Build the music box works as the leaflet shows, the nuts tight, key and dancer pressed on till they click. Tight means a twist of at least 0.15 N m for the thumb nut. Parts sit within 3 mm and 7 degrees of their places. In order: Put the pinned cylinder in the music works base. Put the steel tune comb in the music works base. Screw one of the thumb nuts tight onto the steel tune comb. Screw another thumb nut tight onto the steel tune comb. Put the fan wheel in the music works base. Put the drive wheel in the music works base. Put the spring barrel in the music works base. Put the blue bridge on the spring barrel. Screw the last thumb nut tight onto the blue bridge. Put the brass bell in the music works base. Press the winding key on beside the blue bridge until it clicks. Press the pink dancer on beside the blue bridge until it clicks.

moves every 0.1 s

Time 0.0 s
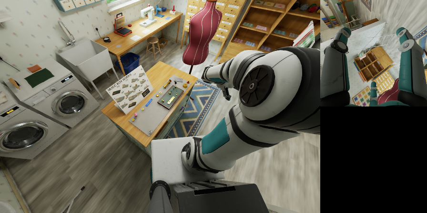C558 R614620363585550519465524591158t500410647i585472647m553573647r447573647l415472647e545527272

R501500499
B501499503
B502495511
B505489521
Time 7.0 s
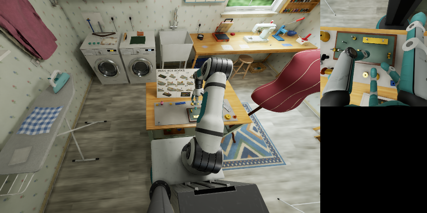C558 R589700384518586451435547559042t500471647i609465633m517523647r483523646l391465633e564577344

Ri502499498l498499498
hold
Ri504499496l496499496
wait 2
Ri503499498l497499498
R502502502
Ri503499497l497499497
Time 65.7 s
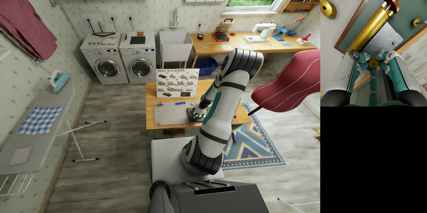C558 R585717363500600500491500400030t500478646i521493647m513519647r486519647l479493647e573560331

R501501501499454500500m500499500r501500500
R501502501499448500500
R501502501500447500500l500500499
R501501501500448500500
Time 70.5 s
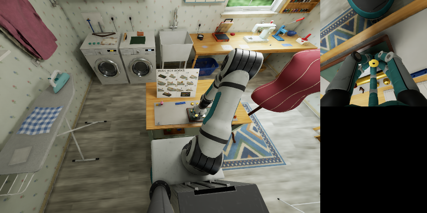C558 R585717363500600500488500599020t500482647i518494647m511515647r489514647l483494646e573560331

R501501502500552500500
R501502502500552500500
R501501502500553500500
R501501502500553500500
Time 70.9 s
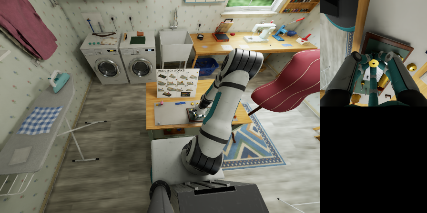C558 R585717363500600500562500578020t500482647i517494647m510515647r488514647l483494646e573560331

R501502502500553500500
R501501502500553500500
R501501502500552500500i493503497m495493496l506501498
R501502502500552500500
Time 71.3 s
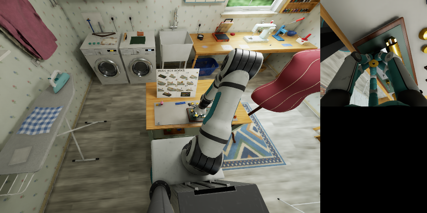C558 R585717363500600500599500511020t500482647i517494647m510515647r488514647l483494646e573560331

R502501502501553500500
R502501502501553500500
R501502502500553500500
R501502502500553500500
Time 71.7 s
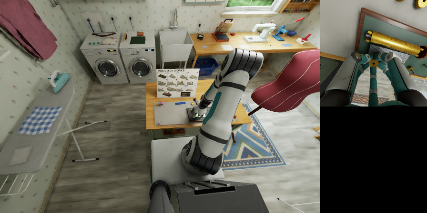C558 R585717363500600500578500437020t500482647i517494647m510515647r488514647l483494647e573560331

R502501502500553500500
R502502502500552500500t500504498i495502497m497495497r504495497l503501498
R501502502500552500500t500501499i499500499m499499499r501499499l501500499
R501502502500548500500t500499500i501500500m500501500r500501500l499500500
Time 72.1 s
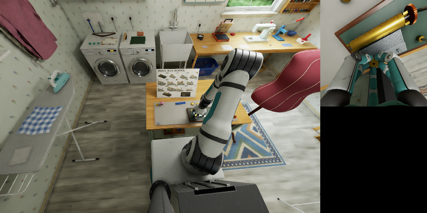C558 R585717363500600500510500401021t500482647i518494647m511515647r488515647l483494646e573560331

R502502502500529500500
R501502501500510500500t500499500i501500500m500501500r499500500l499499500
Rt500498500r499500500l499499500
R501502501t500496500i504499500m502503500r497502500l497498500
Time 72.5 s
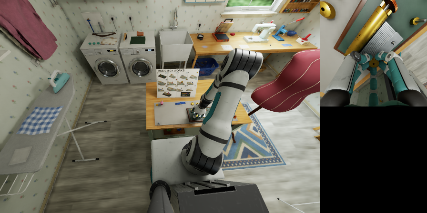C558 R585717363500600500484500401024t500481647i519494647m512517648r488516647l482493647e573560331

R501502501500497500500m502503499l497499500
R501501501500480500500t500498500i503499500r497503500
R501501501500460500500m500501500r497503500
R501502501500450500500m500501500r499501500
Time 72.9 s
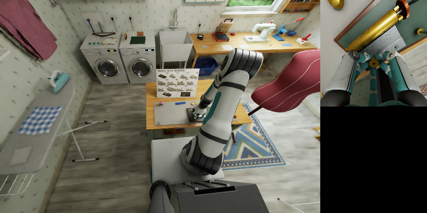C558 R585717363501600500514500401031t500478647i522493647m514519647r485519647l479492647e573560331

R502502501499448500500m500499500r501500500
R502501501499447500500r502499500
R501501502500447501500l500501500
R501502501500447501500
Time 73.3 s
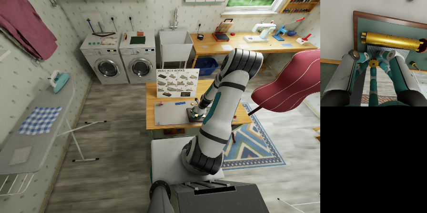C558 R585717363500600500580500441030t500478647i522493647m514519647r486519647l479492647e573560331

R501502501500447500500i499500500
R501501501500448500500r501500500
R501501501500448500500
R502502501499447500500
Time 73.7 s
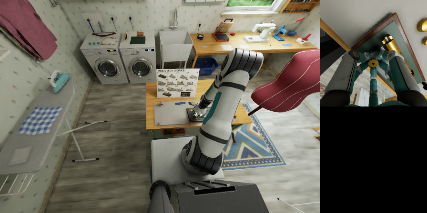C558 R585717363500600500599500515030t500478647i521493647m514519647r487518647l479493647e573560331

R501502502499447500500
R501501502500448500500
R501501501500448500500
R501502501500447500500
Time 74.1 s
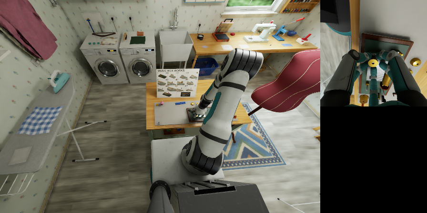C558 R585717363500600500559500581029t500478647i521493647m514519647r487518647l479493647e573560331

R501502501500447500500
R501501501499447500500
R502501501499447500500i501500500
R501502502500448500500
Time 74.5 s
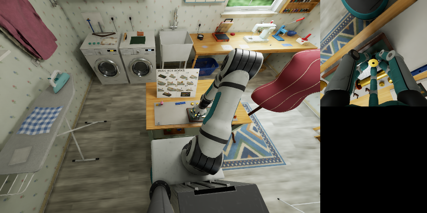C558 R585717363500600500483500599029t500478647i521493647m514519647r487518647l479493647e573560331

R501502501500448500500
R501501501500447500500
R501501501500447500500
R501502501500448500500
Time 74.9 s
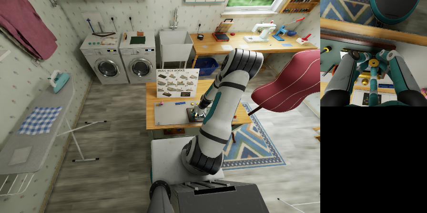C558 R585717363500600500418500557029t500478647i522493647m514518647r487518647l479493647e573560331

R501502501499448500500
R502501501499447500500
R501501501500447500500
R501501501500448500500i499500500m499499500r500499500
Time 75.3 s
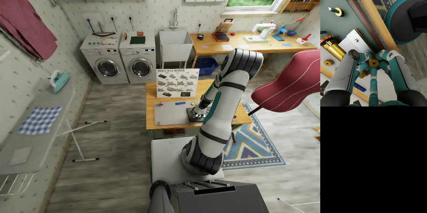C558 R585717363500600500402500482029t500478647i522493647m514518647r487518647l479493647e573560331

R501502501500448500500t500504500i496501500m497497500r502496500l504501500
R501502502500447500500t500505500i495502500m497496500r503495500l505501500
R501502502500459500500t500505500i494502500m497495500r503495500l505502500
R502501501500480500500t500505500i497501500m500499500r504496500l505502500
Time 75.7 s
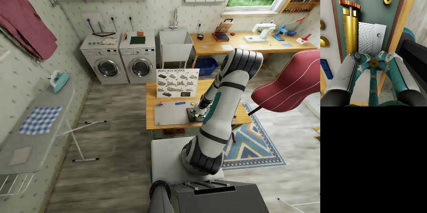C558 R585717363500600500438500422023t500481647i519495647m512517648r488515647l482494647e573560331

Rt500500499i499499499m500499499r501500499l505502500
Rt500503498i495500497m497495497r504497497l504501498
Rt500506497i490502495m493491495r507492495l508502495
R501502501500512500500t500507497i489503495m493490495r508491495
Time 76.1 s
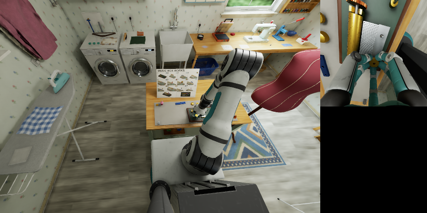C558 R585717363500600500442500419021t500482647i518495647m511516647r488514647l484495647e573560331

R501502501500533500500t500505498i491503496m494492496r507493496
R501502501500547500500i492503497m495494497r506494497l506502497
R501502502500552500500m494494496r505494496
R501502502500553500500i491503496r506493496l507502496
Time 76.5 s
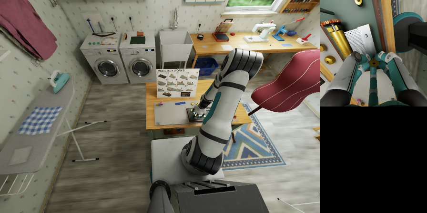C558 R585717363500600500405500467021t500482647i518495647m512515647r489514647l484495647e573560331

R501502501500553500500t500506497i491504495m492493495r506493495
R501502501500553501500m491495496
R501502502500553501500
R501501502500552500500
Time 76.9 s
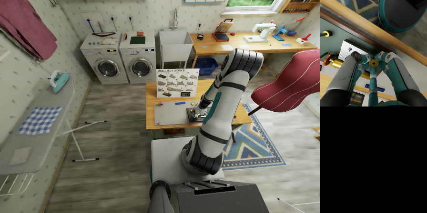C558 R585717363500600500410500545020t500482647i518495647m512515647r489513647l484494647e573560331

R501501502500552500500
R501502502500553500500
R501502502500553500500
R501501502500552500500
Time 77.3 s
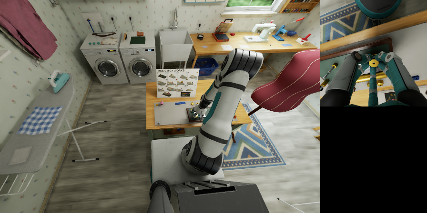C558 R585717363500600500469500595020t500482647i517495647m511515647r488513647l483494647e573560331

R501501502500552500500
R501502502500553500500
R501501503500553500500
R501501503500553500500i493504496m492496496l508501496
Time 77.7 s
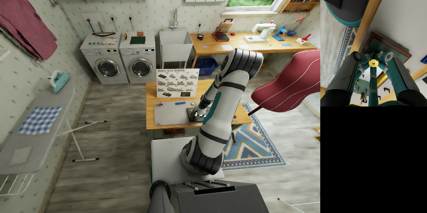C558 R585717363500600500545500589020t500482647i517494647m512514647r489514647l482495647e573560331

R501502502500553500500
R501501502500553500500i495508497m493497497r503491496l510497496
R501501502500553500500
R502502502500553500500r500488496l510498496
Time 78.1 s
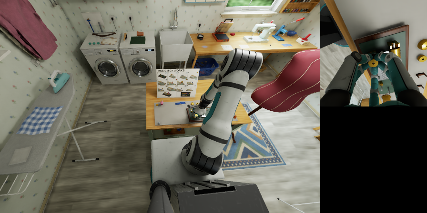C558 R585717363500600500595500531020t500482647i517496647m510515647r492516647l482495647e573560331

R502502501500553500500
R501502501500553500500
R501502501500553500500
R501502502501553500500m497496498
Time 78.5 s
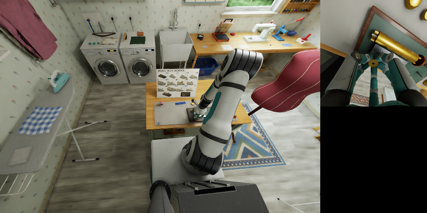C558 R585717363500600500589500454020t500482647i517497647m509515647r491515647l482494647e573560331

R501502502501544500500
R500502502500524500500i495502497m495497498l511500495
R501502502500508500500
hold
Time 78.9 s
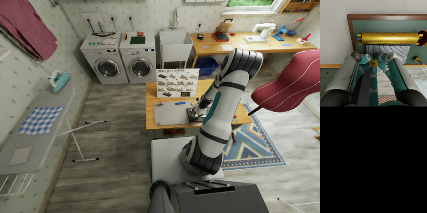C558 R585717363500600500563500422020t500482647i518496647m510515647r490515648l482496647e573560331

hold
Rt500507496i491504495m493495496r503488493l514498493
R501502502500502500500t500511494i485506492m489490493r506483490l519499490
R501502502500515500500t500514492i482507489m487488490r508480487l522500487
R501501502500530500500
